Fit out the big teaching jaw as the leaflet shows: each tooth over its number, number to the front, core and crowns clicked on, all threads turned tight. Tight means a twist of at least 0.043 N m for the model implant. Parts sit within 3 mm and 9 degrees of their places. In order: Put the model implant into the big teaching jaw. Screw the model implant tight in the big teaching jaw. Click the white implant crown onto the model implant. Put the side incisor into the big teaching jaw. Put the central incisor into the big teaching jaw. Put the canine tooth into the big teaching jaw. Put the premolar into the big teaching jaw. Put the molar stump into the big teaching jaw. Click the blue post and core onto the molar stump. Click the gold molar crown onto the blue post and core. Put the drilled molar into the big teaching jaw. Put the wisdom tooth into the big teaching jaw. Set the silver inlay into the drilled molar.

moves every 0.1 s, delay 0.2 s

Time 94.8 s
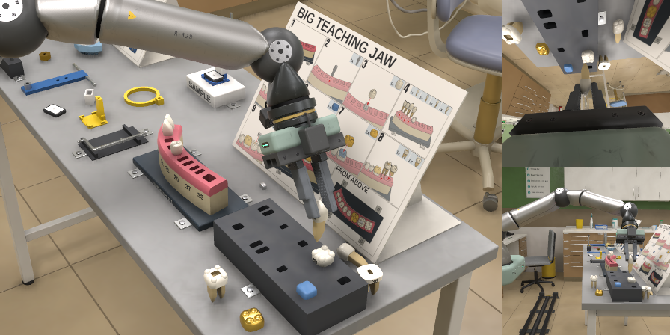C534 R523665470527582450586503551019e419601491

R467494543500505504500
R467495543500505503500
R466495542500505502500
R467496542499504501500
R467497543499504500500
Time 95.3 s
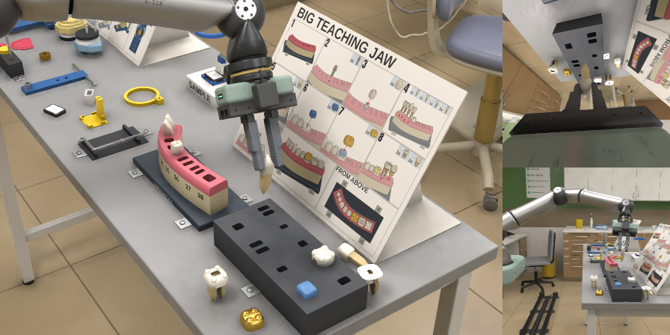C534 R504661493518584449590507544019e408599498

R467498542499505500500
R467499542499505499500
R467500542498505499500e483512516
R467500542498505498500e484514516
R468502542498505497500
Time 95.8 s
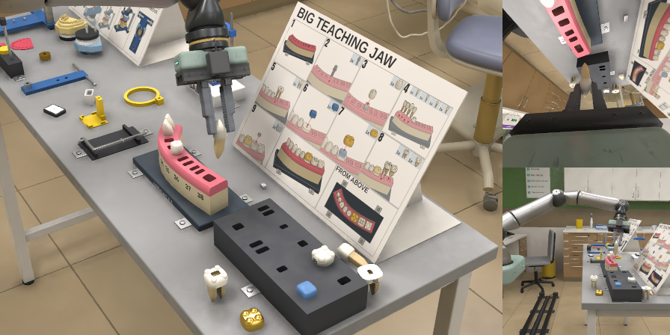C534 R485660516514583446593507536019e398601506

R468503541498505496500
R469505539499505496500
R475505533499505497500
R481504524499504498500
R488504515
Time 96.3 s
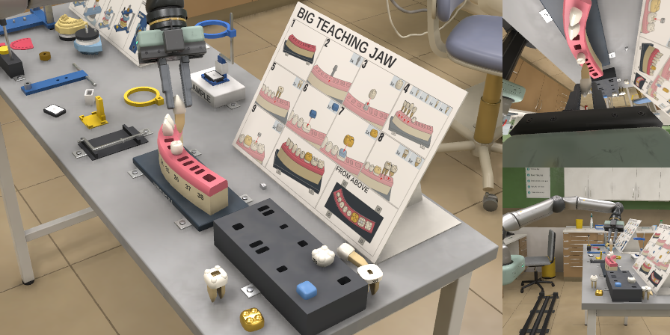C534 R467661538514580442596502526019e390609514

R492502509500501499500
R497501504
hold
hold
hold
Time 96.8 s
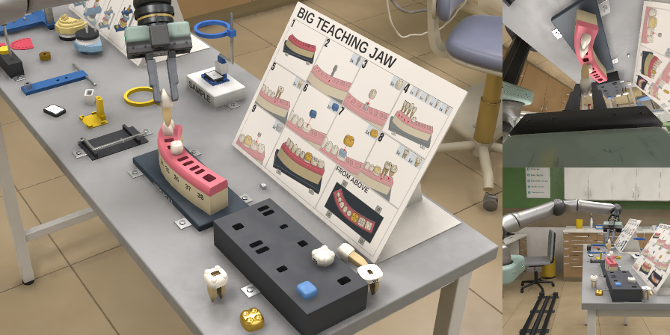C534 R462662544514579441597500523019e389613516

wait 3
R500507500
R499514501
R499519501499500500500
R500520500
R501520499
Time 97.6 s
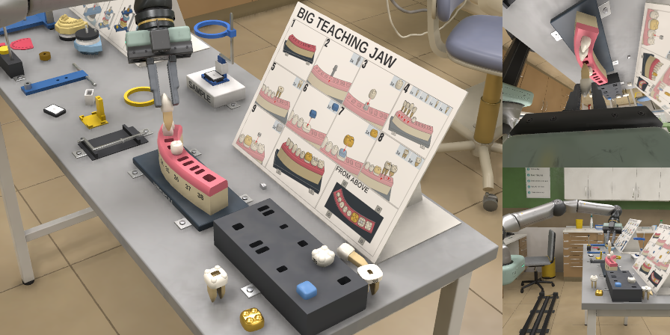C534 R462665544514579441597500523019e389614516

R500519500
R500518500
R500517500
R500514500
R500510500
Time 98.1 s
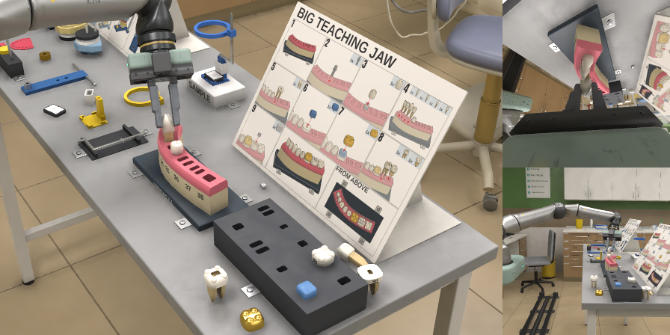C534 R462676544514579440597500523019e389619518

R500505500
hold
hold
R500501500500500500511
R500500500
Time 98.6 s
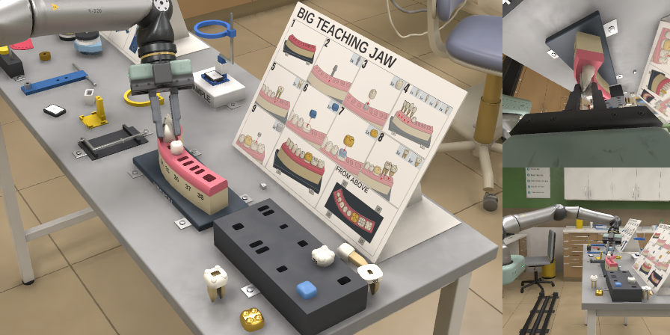C534 R462680544514579440597500523019e389621518

R499494503
R500486505
R504478503500498500500
R511472497500497500497
R523475484501495499500
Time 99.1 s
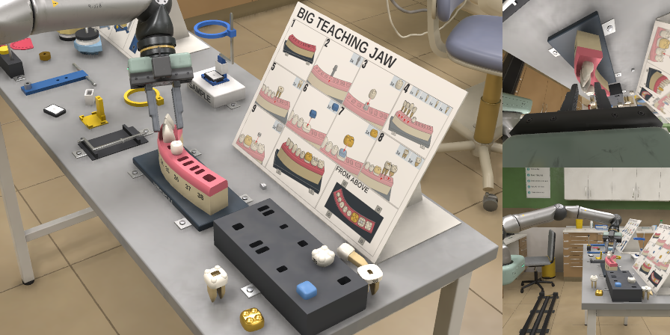C534 R462677545514579440597500524030e390620518

R535483471501492499500e501482493
R540490464501491500500e503485493
R542496464501491499500e507486492
R543501464501490499500e510488491
R542504464501490499500
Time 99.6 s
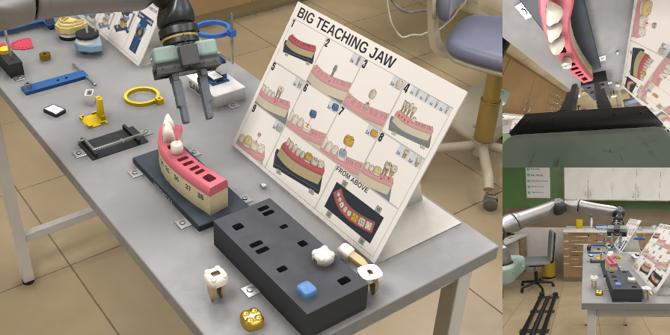C534 R479667533522580444593499536028e392612514

R542507464501490499500
R542510465501490499500
R542512465501490499500
R541514465501490499500
R540517466501491499500
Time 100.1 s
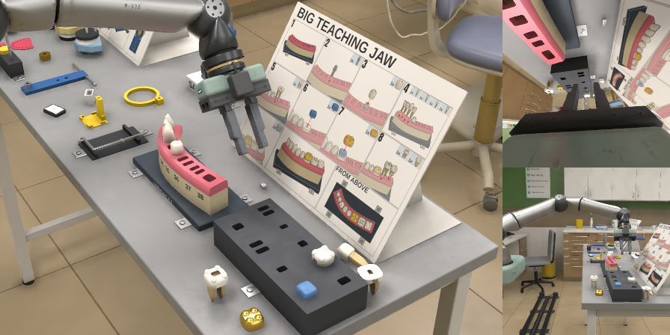C534 R503670514533580450585497552027e400608509

R540520467501491498500
R538524469502491499500
R534526471502491499500
R528525477501493499500
R520521484500495499500
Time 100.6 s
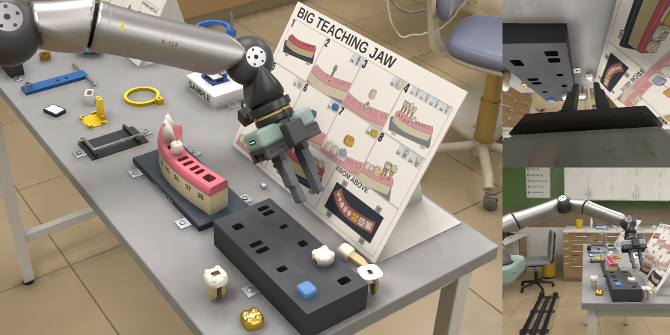C534 R524681496542581459575495566027e413610501

R513515490501496499500
R508508493
R503503497500499500500
hold
hold
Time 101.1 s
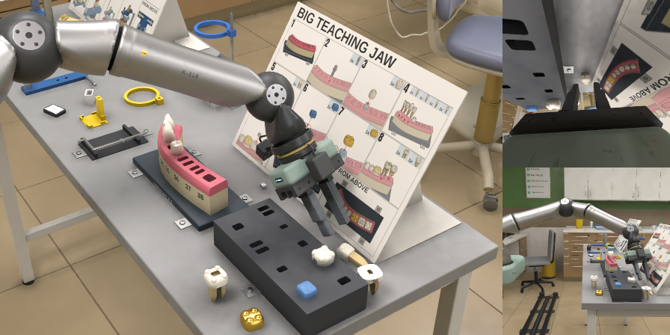C534 R533689489546581463570493571027e421614496

hold
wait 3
R500500500502500501504
R501500500504500501500
R501499498506500502500
R501500498508500504500
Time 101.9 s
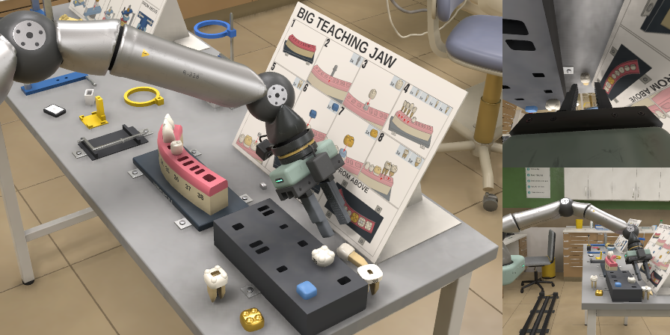C534 R533689489545582464569493572031e422614496

R503508497507501504500
R505516496505501502500
R505519497
R504517497
R503512497
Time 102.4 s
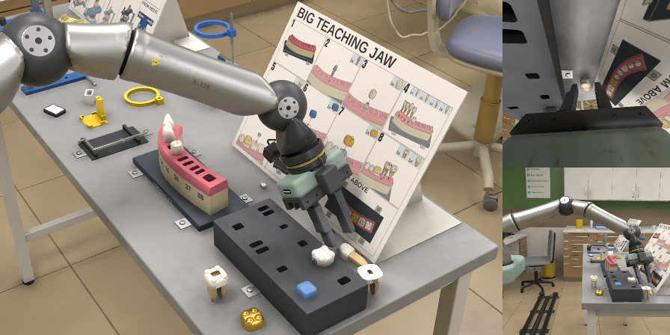C534 R535694487541587473571489570031e426612490

R502507498
hold
hold
R500502500500500500479
hold
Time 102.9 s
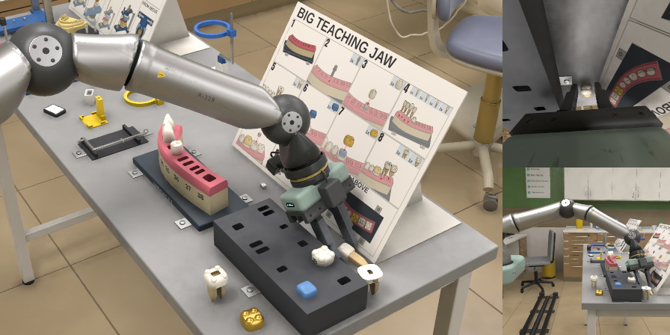C534 R536698486541587473571489570031e428615489

hold
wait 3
R501494501
R500486501
R498477501500498501500
R494474503498496503500
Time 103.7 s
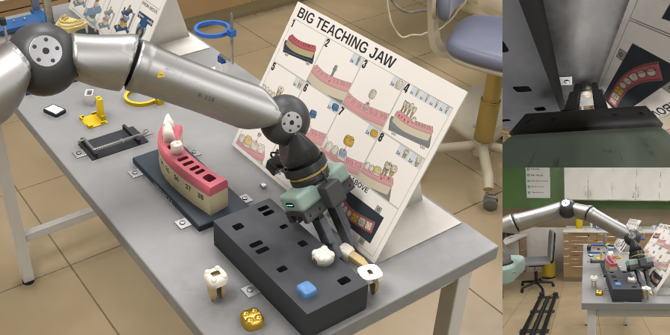C534 R536698487541587473571489570021e428615489

R489477508496492506500
R483483512494488508500
R480485513492486510500
R480485514492486510500
R480487514493486510500
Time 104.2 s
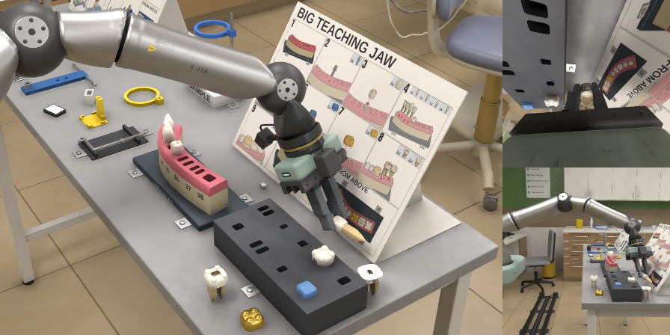C534 R531686490537589473562498578021e425607489

R480488513493486510500
R480489513492486511500
R480490513492486511500
R480491512492486510500
R481491512492486510500
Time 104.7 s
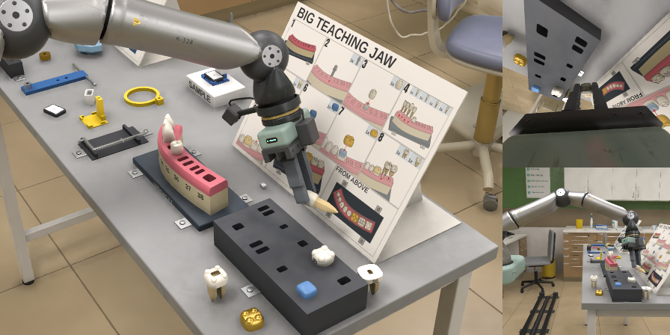C534 R520679497528591468537520591021e420601490

R481491512493486510500
R481492512493485510500
R481492511492486510500
R482492511492486510500e493501508
R482492512492486511500
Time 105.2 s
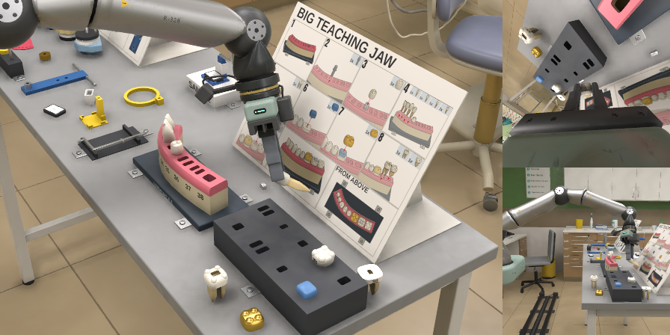C534 R509674503521590462505538592021e416598492

R481492511492486510500
R482493511493486510500
R482493511493485510500
R484493510492486510500
R484493511492486510500
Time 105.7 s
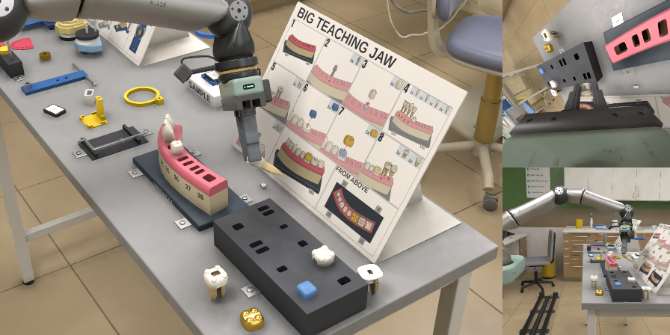C534 R499669509516587454472549583021e412598495

R484493512492485510500
R484493511493486510500
R484494511493486510500
R485494511492486510500
R485494511492486510500
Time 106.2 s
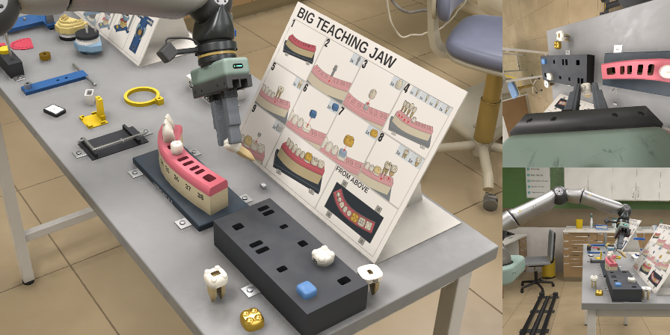C534 R491666515514583446445552565021e408598498

R486495512492486510500
R486495512492485510500
R487495511492485510500
R486495511493486510500
R487496513493486510500
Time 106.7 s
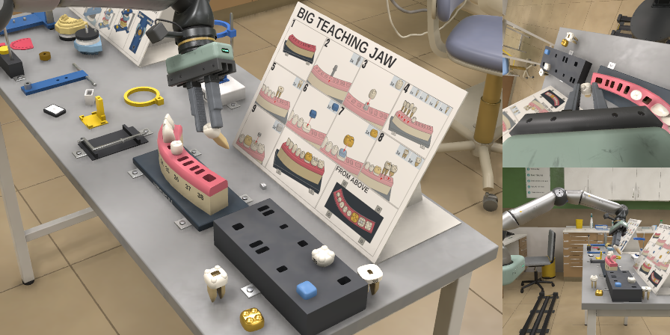C534 R481663522516576437419546535021e404599501

R487497513492486510500
R488498513492486510500
R488498513492486510500
R488499513492486510500
R488502513493486510500
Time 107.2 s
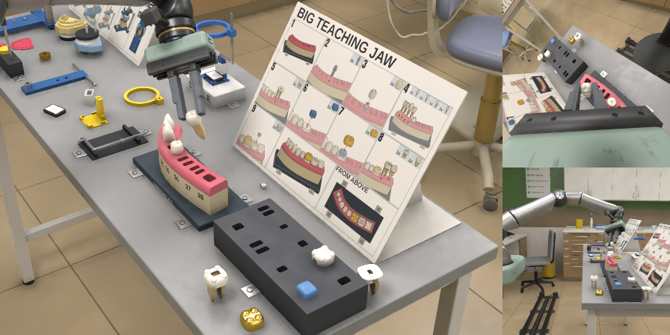C534 R474660528520570431405532505021e401602505

R488503514493485510500
R489503514493485510500
R490504514493486509500
R492504511494489508500
R493503508495492506500
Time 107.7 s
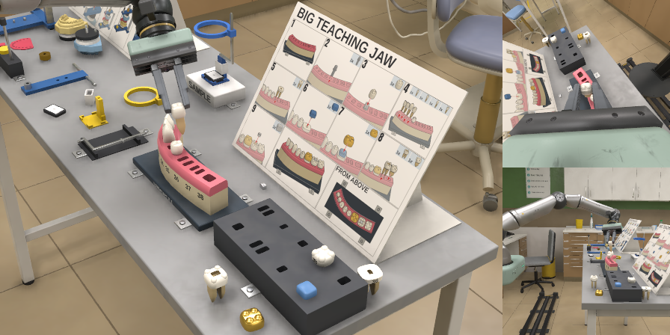C534 R467661536527564428404512475021e397604508

R496502505497494504500
R497501504498496502500
hold
hold
hold
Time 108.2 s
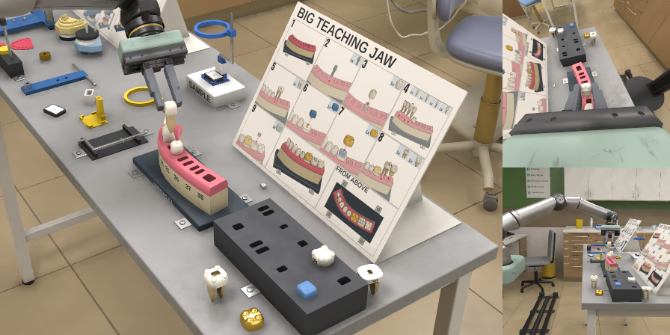C534 R464663540532561427408500460021e395606510

hold
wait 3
R500506500
R499512501
R499518501
R499520501
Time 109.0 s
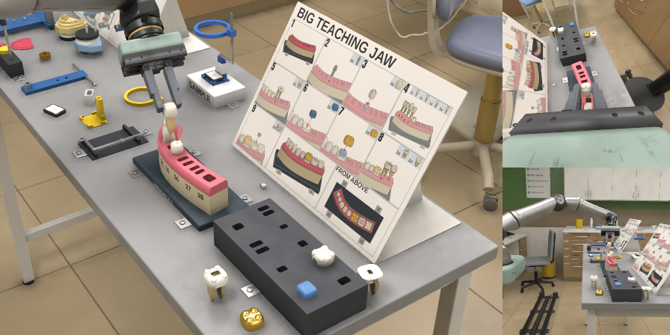C534 R464664540532560427408500460021e395607511

R500520500
R500518500
R500518500
R500517500
R500514500
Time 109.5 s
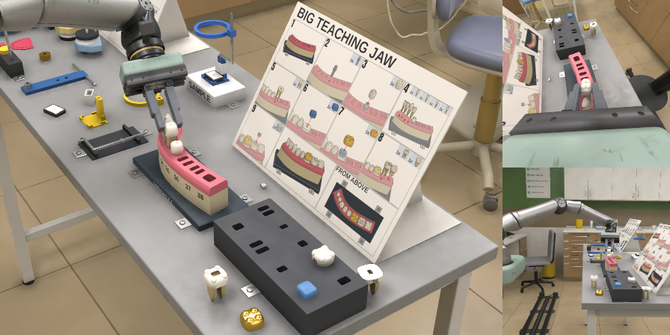C534 R464674540532560427408500460021e395611512

R500510500
hold
hold
R499501500500501500511
R499500500
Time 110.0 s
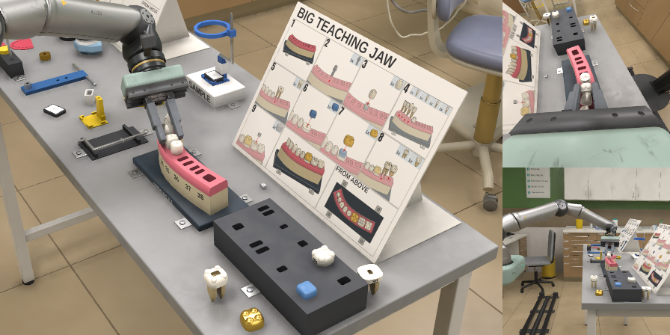C534 R464680540532560427408500460021e396614513

R499495503
R498488506501499500500
R500482506501497501500
R504477502500495501500
R516482487500490501500
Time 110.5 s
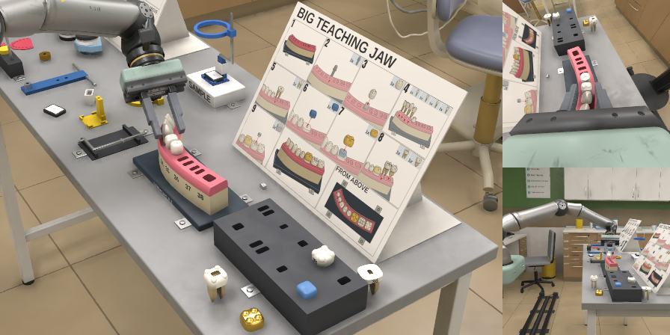C534 R463678541532561427408501460032e396614513

R527490473500484501513
R531495466501482501500
R532497466501482502500e495463479
R532498465501482502500e497467478
R532499465501482501500
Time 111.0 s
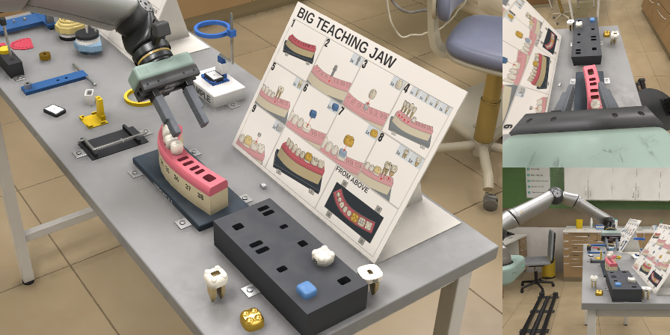C534 R475670531548562438421499438045e394598506

R532500465501482501500
R532501466501481502500
R532502466501481502500
R532502465501482502500
R532503466501482501500
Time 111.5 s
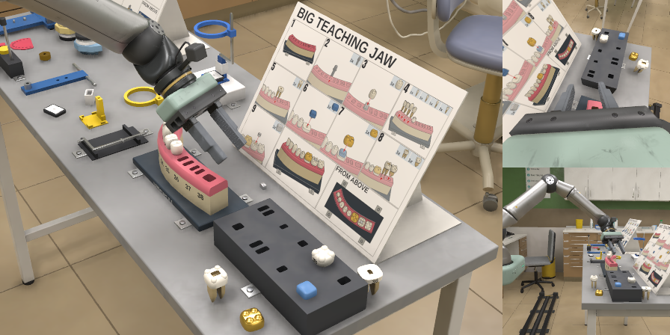C534 R494670512564565459448497415045e395582494

R532504466501482501500
R531504466501482502500
R532504465501482502500
R532505465501482501500
R532507466501481501500
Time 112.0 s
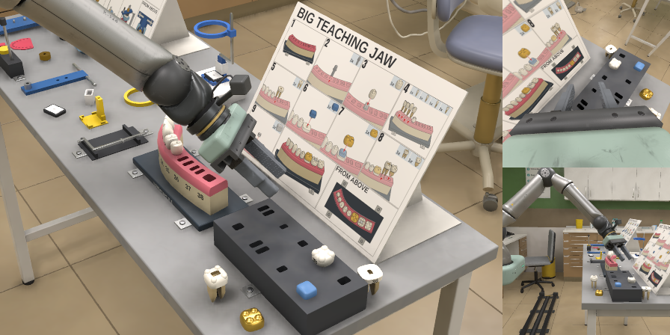C534 R511672493572567483479497402045e401576482

R532507466501481502500
R532507465501482502500e527515490
R532509465501482501500
R531510469501483501500
R526509474501486501500
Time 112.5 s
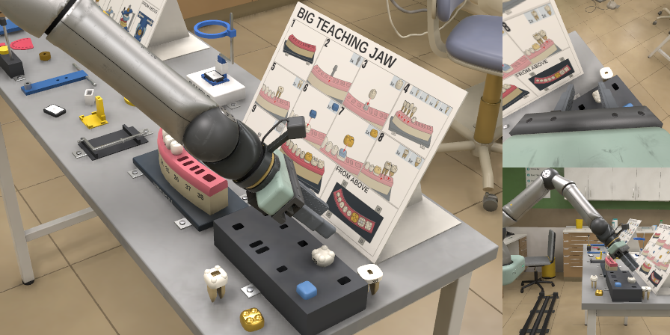C534 R529676474571570509514499401045e413580476

R519507480500489501500
R512504488500493500500
R507503493501496500500
R503501497
hold
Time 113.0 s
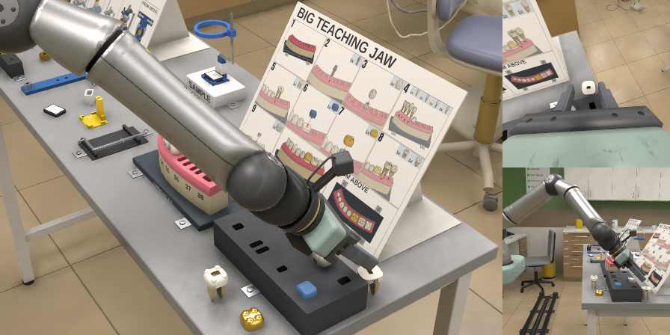C534 R540680463566571524534500406045e427589467

R500500500
hold
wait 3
R503505501
R505511502
R508516502
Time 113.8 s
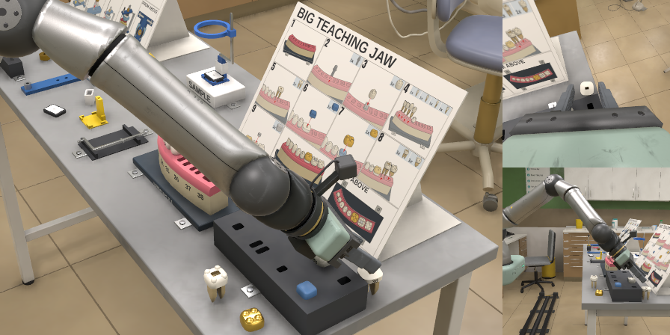C534 R541680463566571525535500406045e428589466

R509518503500500499500
R508515503
R505509502
R502504500
R500502500
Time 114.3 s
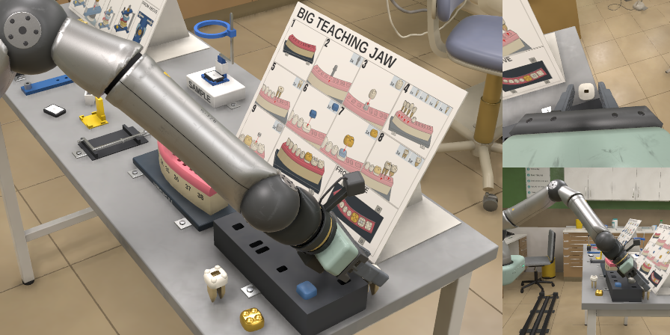C534 R544688464566570525535500406045e433596467

hold
hold
R500500500500500500474
hold
hold
